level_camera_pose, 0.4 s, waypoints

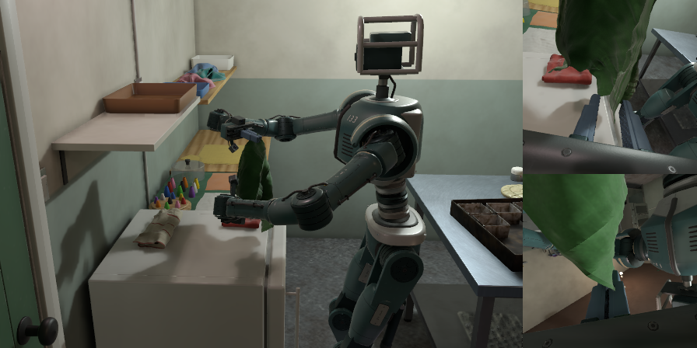R -14 417 1603, 68 12 -72, 73 0 69, 2. L -33 622 1493, 33 40 85, 93 0 -36, 27. Base. Camera 773, 0 32 95, 100 0 0
R496604651568512428573500569002 L492655623533540585593500464027 B500500500

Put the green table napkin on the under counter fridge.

R496604651568512428573500569000 L492655623533540585593500464014
